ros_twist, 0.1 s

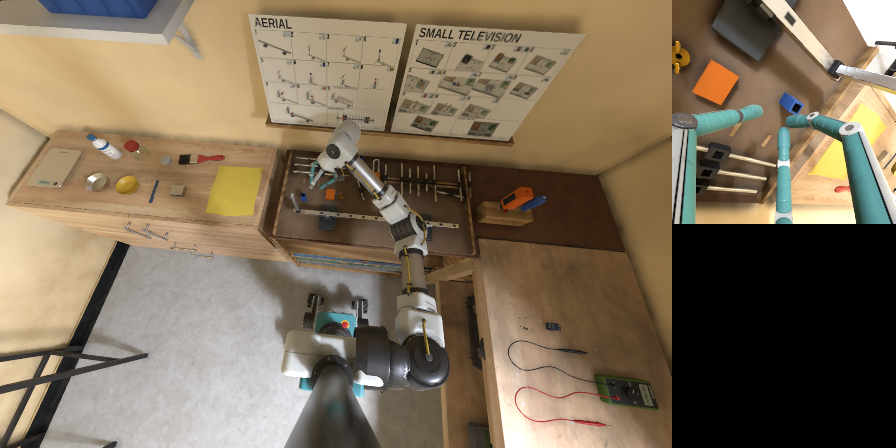R 644 150 109, -13 44 -89, -8 89 45, 22, tips 0 -35 200, 7 4 200, -8 4 200. Base. Camera 162 2 935, 36 4 -93, 10 -99 0

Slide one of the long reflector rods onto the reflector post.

twist: {linear: {x: 0.093, y: -0.013, z: -0.058}, angular: {x: -0.19, y: -0.75, z: 1.48}}
gripper: {position: 0.022}
thumb: {thumb_x: 0.000, thumb_y: 0.000, thumb_z: 0.000}
index: {index_x: 0.000, index_y: 0.000, index_z: 0.000}
middle: {middle_x: 0.000, middle_y: 0.000, middle_z: 0.000}
cmd_vel: {linear: {x: 0.000, y: 0.000}, angular: {z: 0.00}}
